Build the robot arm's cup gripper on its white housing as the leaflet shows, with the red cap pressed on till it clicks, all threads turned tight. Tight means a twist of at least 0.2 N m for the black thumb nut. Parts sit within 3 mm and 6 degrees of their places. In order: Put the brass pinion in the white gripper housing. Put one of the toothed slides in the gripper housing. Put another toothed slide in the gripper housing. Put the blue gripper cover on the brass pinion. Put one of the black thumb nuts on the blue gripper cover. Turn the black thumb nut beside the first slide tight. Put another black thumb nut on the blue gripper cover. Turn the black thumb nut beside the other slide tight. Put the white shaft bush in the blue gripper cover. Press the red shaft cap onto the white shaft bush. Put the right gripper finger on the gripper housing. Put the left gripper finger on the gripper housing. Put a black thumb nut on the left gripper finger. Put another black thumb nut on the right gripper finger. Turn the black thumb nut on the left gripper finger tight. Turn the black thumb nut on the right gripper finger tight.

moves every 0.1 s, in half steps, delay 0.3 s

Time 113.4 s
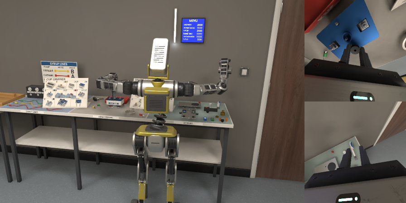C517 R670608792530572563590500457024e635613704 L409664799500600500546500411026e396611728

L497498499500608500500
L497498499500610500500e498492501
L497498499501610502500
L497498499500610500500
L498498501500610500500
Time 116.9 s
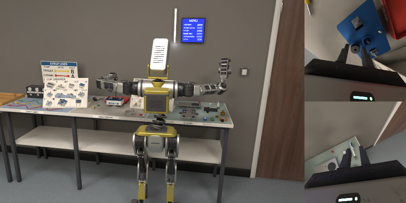C517 R670608792530572563590500457024e635613704 L409664799500600499578501562036e397612728

L500500500500400500500
L500500500500438500500e499494498
L500500500500478500500
hold
L500502500500500500464
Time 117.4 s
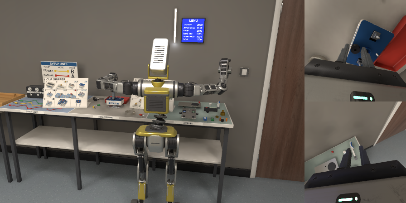C517 R670608792530572563590500457024e635613704 L409664799500600499497501600036e397612728

hold
hold
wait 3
L501500497500542500500
L501500497500582500500
L501500497500598500500
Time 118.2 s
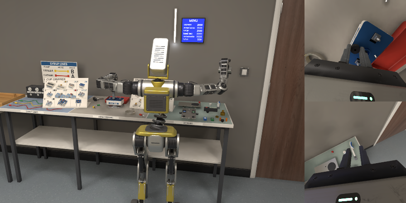C517 R670608792530572563590500457024e635613704 L409664799500600500492500600026e397611728

L499500498500598500500
L499500498500600500500
L501500497500600500500
L501500497500600500500
L499500498498600501500
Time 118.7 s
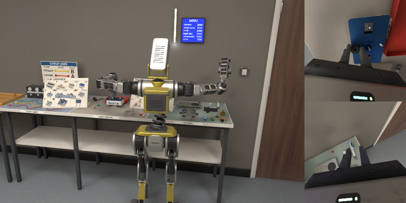C517 R670608792530572563590500457024e635613704 L409664799500600500555500584026e396612728

L499500498498600501500
L499500498500598500500
L499500498498598501500e498494496
L499500498498598501500
L499500498498598501500
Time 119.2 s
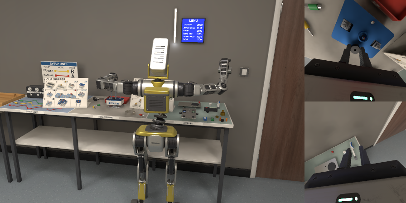C517 R670608792530572563590500457024e635613704 L409664799499600500600500507026e396612728

L499500498498598501500
L499500498500590500500
L499500498500582500500
L499500498500580500500
L503500501500578500500
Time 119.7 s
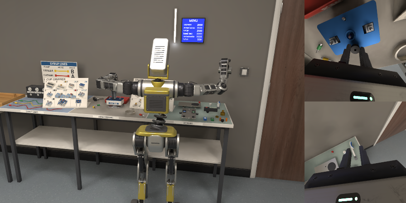C517 R670608792530572563590500457024e635613704 L409664799500600500567500426026e396611727

L504500500500570500500
L504500498500564500500
L504500498498562501500
L504500498498558501500
L502500499500538500500
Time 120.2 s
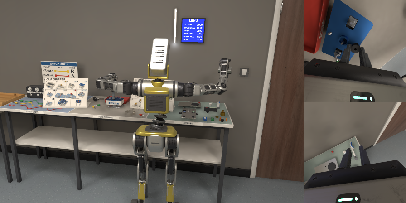C517 R670608792530572563590500457024e635613704 L408664799500600501505501400025e396612727

hold
hold
L501500497500526500500e498492501
L501500497500546500513
L499500498500534500500
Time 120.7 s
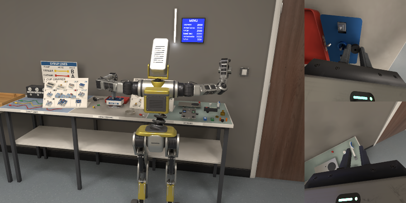C517 R670608792530572563590500457024e635613704 L409664799500600501469500405026e396612727

hold
hold
L501498497498504501500
hold
L501500502
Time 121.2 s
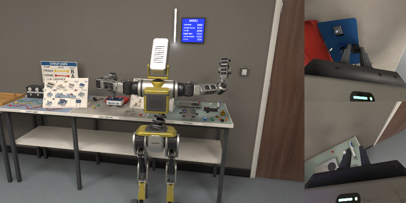C517 R670608792530572563590500457024e635613704 L409664799500600501450501413025e396611727

hold
hold
hold
L500476500
L505454497499498498500
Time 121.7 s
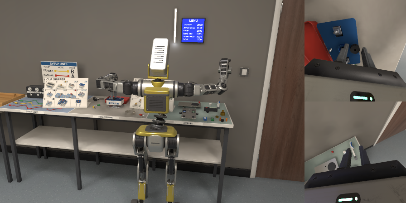C517 R670608792530572563590500457024e635613704 L409664798499600500449500414039e396611727

L532452484496492493500
L558466469494484487500
L572488461492478484500
L579506461490474480500
L577516461490474480500
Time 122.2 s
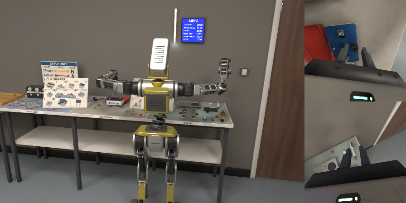C517 R670608792530572563590500457024e635613704 L413656796503600499452500412039e396609727

L572516464492474479508
L566514467493474477500
L565514469495472476500
L564514472495472478500
L563512473498474479500
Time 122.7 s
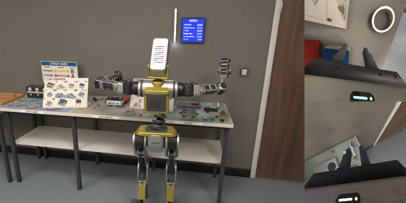C517 R670608792530572563590500457024e635613704 L434658786521598494474500403047e394611724

L563512473498474479500
L562512471497474477500
L564512472500474478500e488502477
L564512472503474479500e488498477
L568512470503474479500
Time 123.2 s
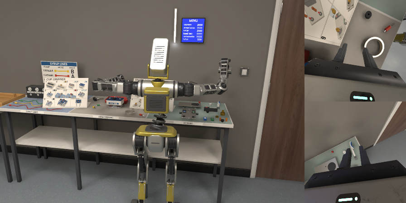C517 R670608792530572563590500457024e635613704 L451662779542591500500500400047e391613718

L572514469504474478500
L575518467504476478500
L575522467504478480500
L557532476504482485500
L533540486503490492500
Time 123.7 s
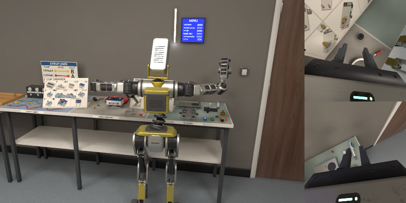C517 R670608792530572563590500457024e635613704 L470665771557581515524501403047e388614712

L513528494503496496500
L504510498501498497500
hold
hold
L511510508
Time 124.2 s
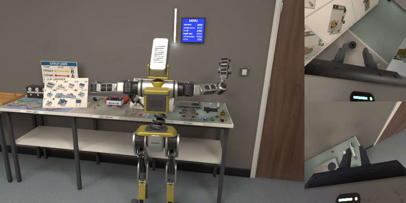C517 R670608792530572563590500457024e635613704 L481673767563574524535500406047e389618713

L523520515
L527526518498502501500
L521528516
L513528509
L505524502
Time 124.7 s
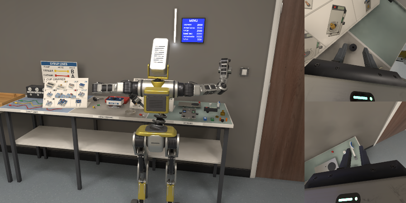C517 R670608792530572563590500457024e635613704 L484676769563574523535500406047e390620716

L500520500
L500516500
hold
hold
L498500501
